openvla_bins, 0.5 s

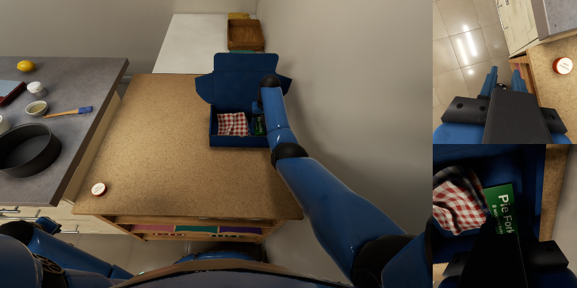R 201 -92 903, 0 58 81, 100 1 -1, 44. L -518 286 592, -38 37 85, 45 -72 52, 31. Base. Head -3 54. Camera 752, 0 -58 -81

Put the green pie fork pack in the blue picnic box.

128 145 152 128 128 128 111 128 128 128 128 128 128 84 128 128 128 128 128
